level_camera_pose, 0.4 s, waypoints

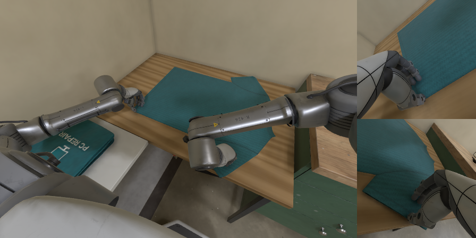R 157 575 273, 3 100 2, 86 -4 51, 30, tips 15 28 134, 25 74 135, 6 74 135, -11 75 131. L -217 577 586, 1 100 3, -46 3 -89, 30, tips 15 -28 134, 25 -74 135, 6 -73 135, -11 -75 131. Base. Head 26 49. Camera 594, 0 75 66, 100 0 0
R539644318503600502586496551030t500500500i500500500m500500500r500500500 L446644396501600503454503411030t500500500i500500500m500500500r500500500 B500500500 E500500

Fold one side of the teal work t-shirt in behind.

R539645318503600502586496551030t500500499m500501500 L446645396501600503454503411030
